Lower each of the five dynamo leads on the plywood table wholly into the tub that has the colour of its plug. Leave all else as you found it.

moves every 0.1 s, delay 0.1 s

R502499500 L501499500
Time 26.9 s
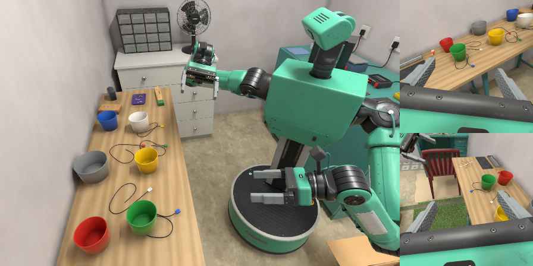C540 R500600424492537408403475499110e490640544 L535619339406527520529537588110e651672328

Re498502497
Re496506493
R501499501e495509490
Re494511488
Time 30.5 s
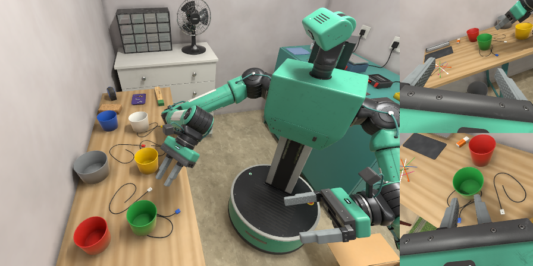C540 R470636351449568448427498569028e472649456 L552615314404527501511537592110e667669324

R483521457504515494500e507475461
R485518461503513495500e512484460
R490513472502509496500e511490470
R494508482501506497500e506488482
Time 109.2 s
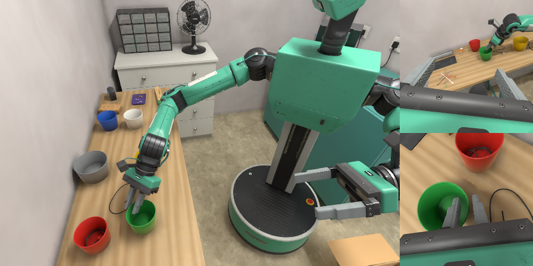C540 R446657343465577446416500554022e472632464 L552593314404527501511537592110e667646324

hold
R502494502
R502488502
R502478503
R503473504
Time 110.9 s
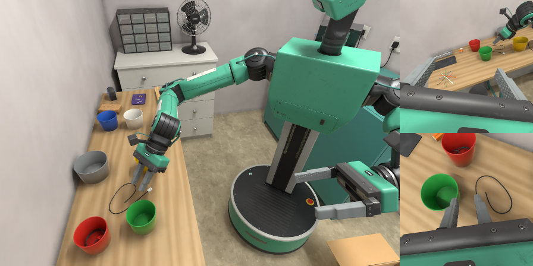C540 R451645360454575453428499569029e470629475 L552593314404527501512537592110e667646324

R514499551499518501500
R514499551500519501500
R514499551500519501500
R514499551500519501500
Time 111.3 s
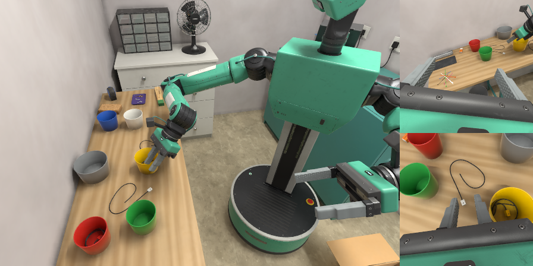C540 R456645381442574465448500586029e470628488 L552593314404527501512537592110e667646324

R515500552500519501500
R515503554500519502500
R515506553500518502500e501487526
R515513552500517501500e501482527
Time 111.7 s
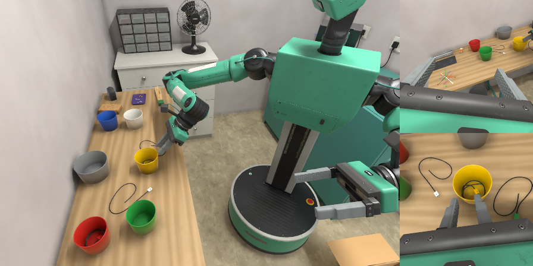C540 R462646403433572481473500596029e470626499 L552593314404527501512537592110e667646324

R515518551500516501500e503485527
R514524546500514501500
R511524537500511500500
R508520526500507500500
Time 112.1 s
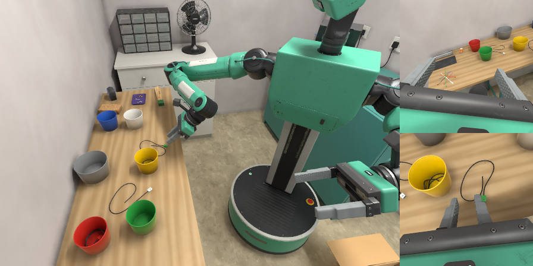C540 R468653423429570496495501600029e472620511 L552593315404527501512537592110e667646324

R505513516501504500500
R503506507
hold
hold
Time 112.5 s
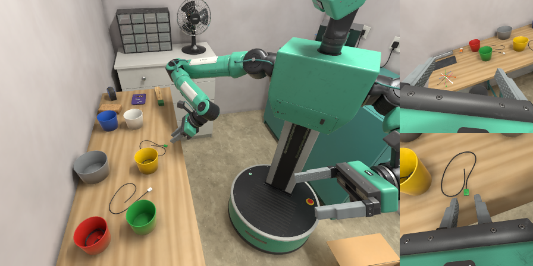C540 R470660431429571502502500600029e473618516 L552593314404527501511537592110e667646324

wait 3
R502499500
hold
hold
R501498500
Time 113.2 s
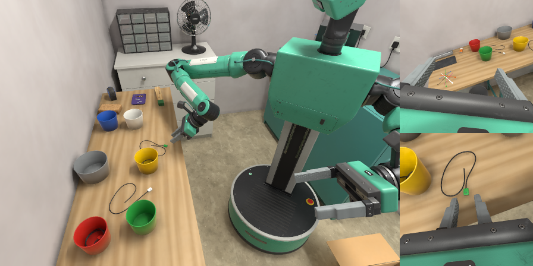C540 R470660431429571502503500600029e473619515 L552593314404527501511537592110e667646324

hold
R498501500500501500494
R493505501500503500500
R488509501500505500500
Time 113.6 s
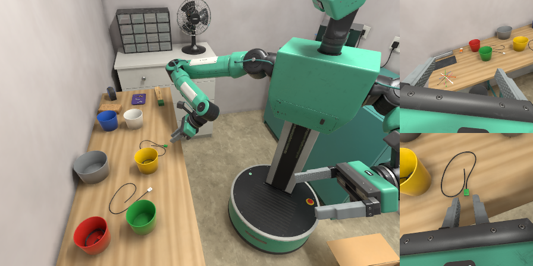C540 R469660431429571503504500600023e473619515 L552593314404527501511537592110e667646324

R485511501499505500500
R486511501499504501500
R490508501500503501500
R494506501
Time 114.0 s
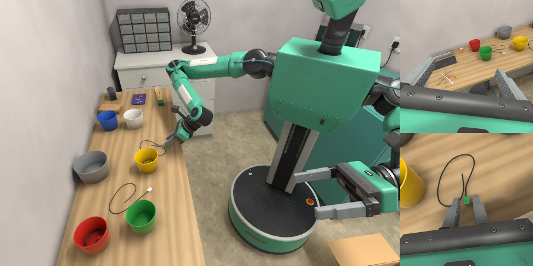C540 R463665431429570507510501599023e473620516 L552593314404527501511537592110e667646324

R495505501500501500500
R495505502
R496504501
R497503501
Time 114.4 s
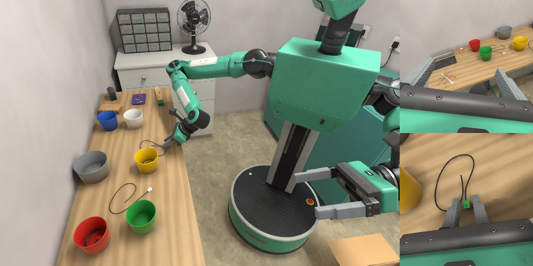C540 R460668431430571508512500599023e474620516 L552593314404527501511537592110e667646324

hold
hold
R501498500500500500477
hold
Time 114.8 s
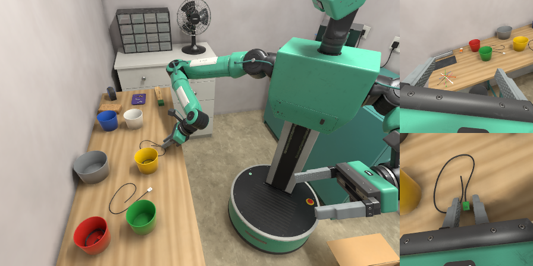C540 R460669431430571508512500599023e474620516 L552593314404527501511537592110e667646324

R501499500
hold
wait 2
R500489499
R498477498
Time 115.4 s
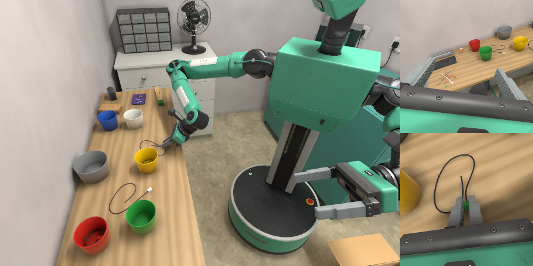C540 R460668431430571508512500599011e474620516 L552593314404527501511537592110e667646324

R495464496500496500500
R493456494500492501500
R491451493500490502500
R490450492500489502500
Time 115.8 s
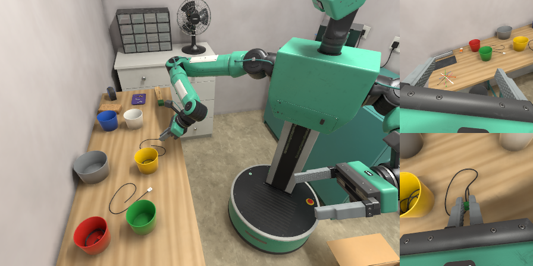C540 R457655429429570504506500600011e473615517 L552593314404527501511537592110e667646324

R489449491500489501500
R489449491500488501500
R490450492499489502500
R490449492499489502500
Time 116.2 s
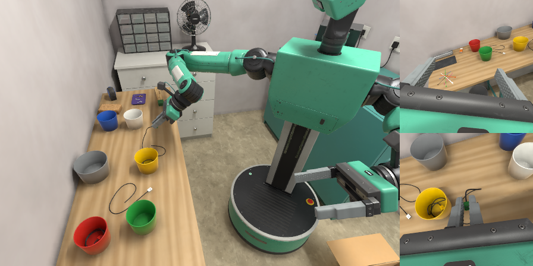C540 R453634426428569492489500599011e473607520 L552593314404527501511537592110e667646324

R491449493500489502500
R492449494500488502500
R495449495499488502500
R497449497499488501500
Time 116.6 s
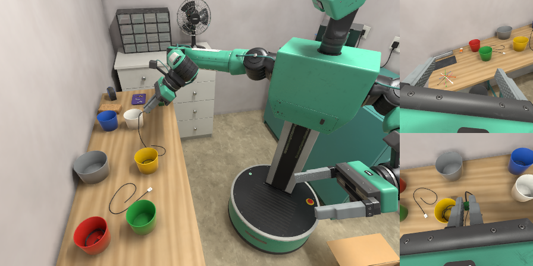C540 R449613423429567480473500596011e473602522 L552593314404527501511537592110e667646324

R500452498499489501500
R501455499499489502500e498494496
R501462499e495497491
R501468500499498501500e493501484
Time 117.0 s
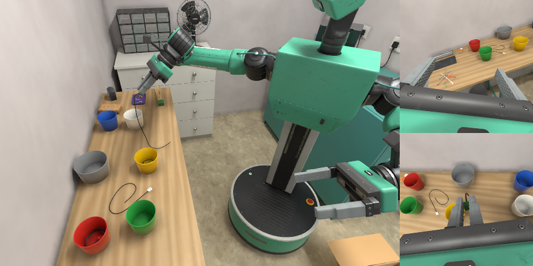C540 R448593422432566467457500590011e473599521 L552593314404527501511537592110e667646324

R502476500499500501500e493503482
R502481500500500502500e494503485
R501480501e494502484
R501475500e492502478
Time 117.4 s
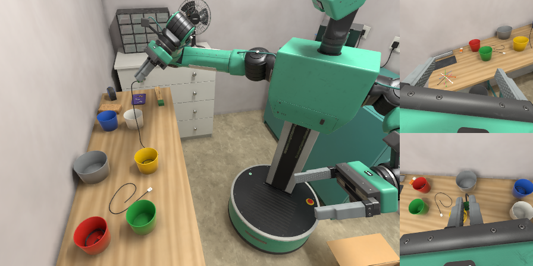C540 R448583422432565465455501589011e470599516 L552593314404527501511537592110e667646324

R501464500e490496472
R502453500e490482470
R502447500e493471474 Le500499500
R502448501e496468478
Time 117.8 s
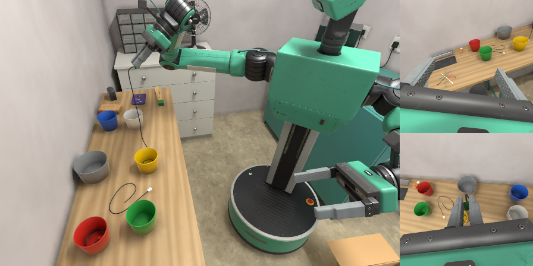C540 R448571422432564465455500589011e467596505 L552593315404527501511537592110e667646324

R502459501e499472487
R502472500e501477495
R501486501
hold
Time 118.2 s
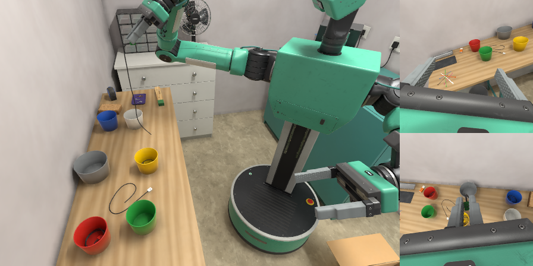C540 R448552422432565466455500589011e466584500 L552593314404527501511537592110e667646324

hold
hold
hold
R502498501
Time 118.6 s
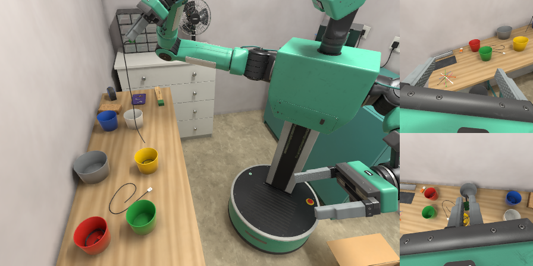C540 R448550422432564465455500589011e466583500 L552593314404527501511537592110e667646324

hold
R503498501
hold
hold
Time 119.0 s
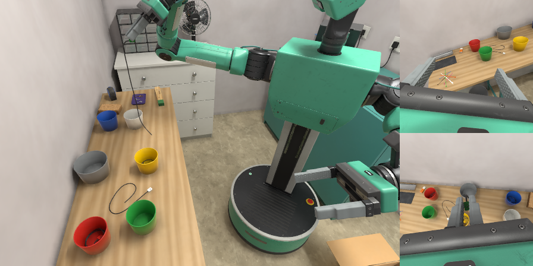C540 R448550422432564465455500589011e466583500 L552593314404527501511537592110e667646324

hold
hold
hold
hold
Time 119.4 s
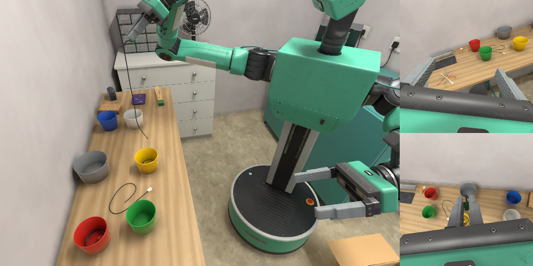C540 R448550422432564465455500589011e466583500 L552593314404527501511537592110e667646324

hold
hold
hold
hold
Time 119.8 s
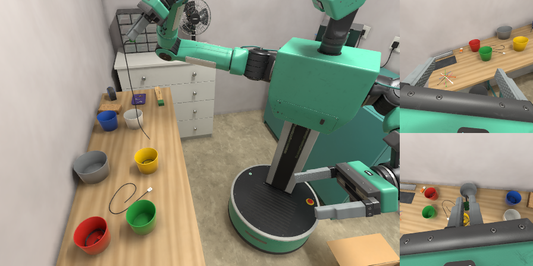C540 R448550422432564465455500589011e466583500 L552593314404527501511537592110e667646324

hold
hold
hold
hold
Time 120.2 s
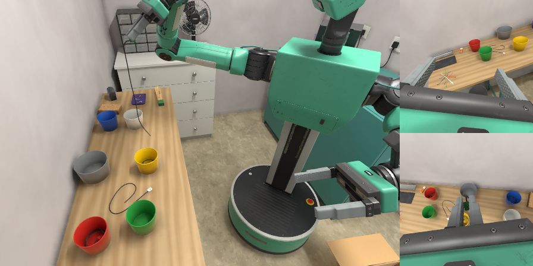C540 R448550422432564465455500589011e466583500 L552593314404527501511537592110e667646324

hold
hold
hold
hold
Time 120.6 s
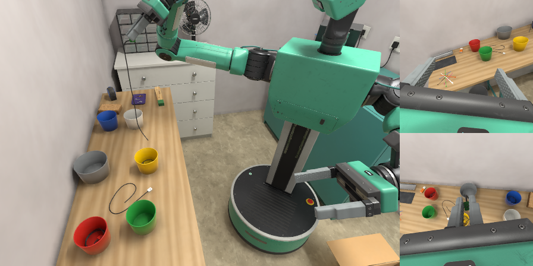C540 R448550422432564465455500589011e466583500 L552593314404527501511537592110e667646324

hold
hold
hold
hold
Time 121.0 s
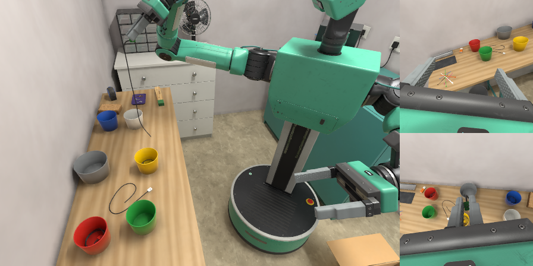C540 R448550422432564465455500589011e466583500 L552593314404527501511537592110e667646324

hold
hold
hold
hold
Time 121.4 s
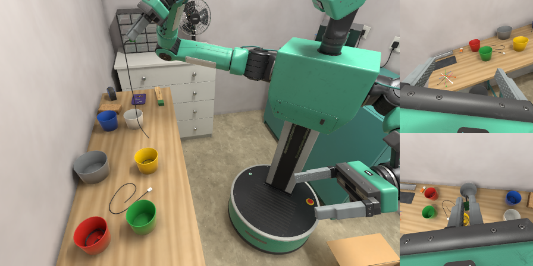C540 R448550422432564465455500589011e466583500 L552593314404527501511537592110e667646324

hold
hold
hold
hold
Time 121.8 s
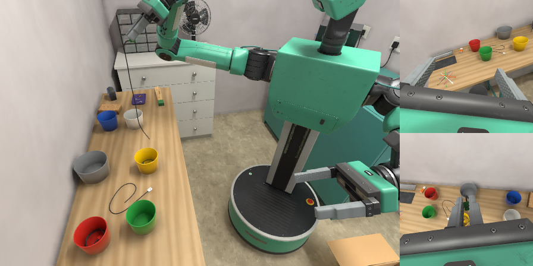C540 R448550422432564465455500589011e466583500 L552593314404527501511537592110e667646324

hold
hold
R502499496500500499500e500496496
R502499491501499497500e500492494
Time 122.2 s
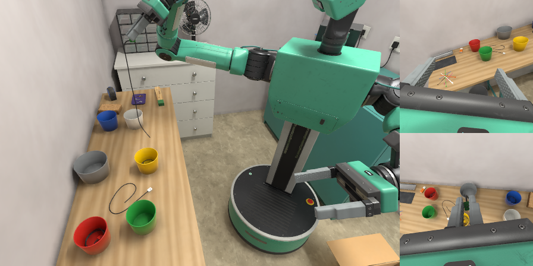C540 R448550422432564465455500589011e466583500 L552593314404527501511537592110e667646324

R502499486502498496500e500489491
R501499481502497496500e500487488
R502499476502495497500e500487488
R502499472501494498500e501485489
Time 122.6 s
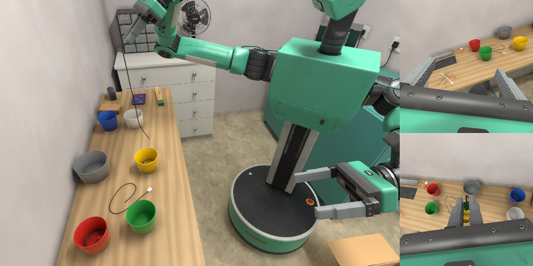C540 R448550415437569465452500588011e466579497 L552593314404527501511537592110e667646324

R503499467500494499500e501485486
R503499463500494500500e500488479
R503499457500492500500
R502500452500491500500
